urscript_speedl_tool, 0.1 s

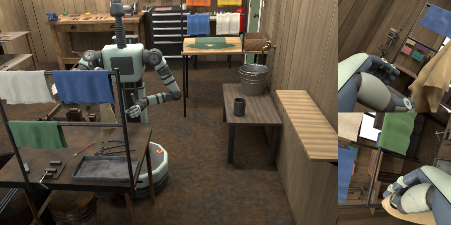R -401 591 1410, 55 -27 -79, -56 59 -58, 0, tips 11 43 101, 19 42 104, 3 44 104, -11 41 102. L -286 825 1543, -73 1 -68, -66 27 71, 44, tips 12 -11 104, 18 -67 105, 3 -68 105, -11 -68 102. Base. Camera 1724, -2 47 88, 100 4 0

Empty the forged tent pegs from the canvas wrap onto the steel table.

speedl(in_tool([0.000, 0.000, 0.000, 0.00, 0.00, 0.00]), a=5) # right
rq_move(255) # right
set_thumb([0.000, 0.000, 0.000]) # right
set_index([0.000, 0.000, 0.000]) # right
set_middle([0.000, 0.000, 0.000]) # right
set_ring([0.000, 0.000, 0.000]) # right
speedl(in_tool([0.000, 0.000, 0.000, 0.00, 0.00, 0.00]), a=5) # left
rq_move(116) # left
set_thumb([0.000, 0.000, 0.000]) # left
set_index([0.000, 0.000, 0.000]) # left
set_middle([0.000, 0.000, 0.000]) # left
set_ring([0.000, 0.000, 0.000]) # left
set_base([0.000, 0.000, 0.00])
